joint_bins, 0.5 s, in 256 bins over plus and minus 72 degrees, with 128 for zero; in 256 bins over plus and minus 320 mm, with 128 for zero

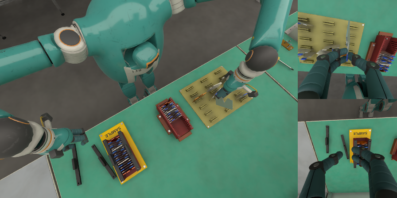R joints 80 104 -53 117 112 -98 -54, 342 -389 236, 0 0 -100, 0 100 0, 21, tips 0 -20 145, 12 18 147, -12 18 147. L joints 113 69 -100 103 -70 72 -34, 466 208 155, 3 -6 -100, 8 -99 6, 0, tips 0 7 144, 12 -6 146, -12 -6 146. Torso joints 481. Base. Camera 500 -175 713, -32 17 -93, 53 85 -3

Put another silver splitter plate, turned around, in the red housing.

128 128 128 128 128 128 128 44 128 128 128 128 128 128 128 128 128 137 73 130 110 117 159 64 0 128 128 128 128 128 128 128 128 128 128 128 128 128
